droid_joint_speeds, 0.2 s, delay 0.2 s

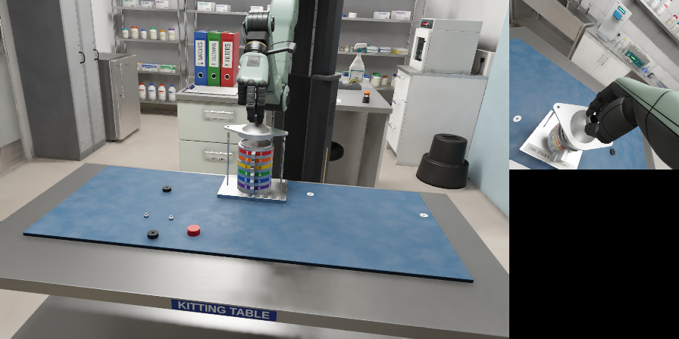R joints -19 4 139 5 -107 -6, 466 175 242, 0 0 -100, 88 47 0, 13, tips 20 39 149, 31 71 150, 8 72 149, -13 52 67. Torso joints 758. Base. Camera 1317 778 510, -75 -53 -38, -59 81 4

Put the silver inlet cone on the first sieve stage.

[0.00, -0.05, -0.05, 0.01, 0.09, -0.03, 1.00, 0.000, 0.000, 0.000, 0.000, 0.000, 0.000, 0.000, 0.000, 0.000, 0.000, 0.000, 0.000, 0.000, 0.000, 0.000, 0.00]
